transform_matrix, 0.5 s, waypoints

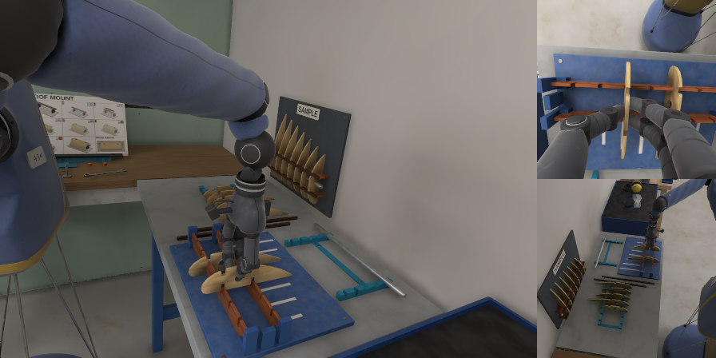R 602 -366 91, -2 5 -100, -16 99 5, 0, tips 0 -11 176, 15 11 178, -15 11 177. Base. Camera 439 -945 497, 32 89 -32, 95 -30 11
matrix: -0.987 -0.158 -0.017 0.602 -0.159 0.986 0.050 -0.366 0.009 0.052 -0.999 0.091; gripper: 0.000; thumb: 0.000 -0.011 0.176; index: 0.015 0.011 0.178; middle: -0.015 0.011 0.177
base: 0.000 0.000 0.000

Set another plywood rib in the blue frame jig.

matrix: -0.987 -0.159 -0.010 0.602 -0.159 0.986 0.052 -0.366 0.001 0.053 -0.999 0.069; gripper: 0.001; thumb: 0.000 0.009 0.165; index: 0.015 -0.006 0.170; middle: -0.015 -0.006 0.170
